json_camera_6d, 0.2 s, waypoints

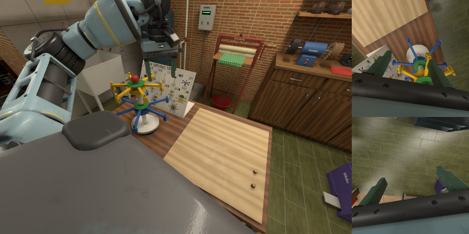R 518 223 97, 0 72 70, 15 -69 71, 110. L -53 -155 481, -1 73 68, -94 23 -25, 80. Base. Head 39 44. Camera 1426, 0 -72 -69
{"right": {"position": [0.518, 0.223, 0.097], "rotation": [-0.989, -0.104, 0.107, 0.150, -0.691, 0.707], "gripper": 0.110}, "left": {"position": [-0.053, -0.155, 0.481], "rotation": [0.342, 0.643, -0.686, -0.940, 0.230, -0.253], "gripper": 0.080}, "base": [0.000, 0.000, 0.000], "head": [0.682, 0.761]}

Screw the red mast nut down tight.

{"done": true}
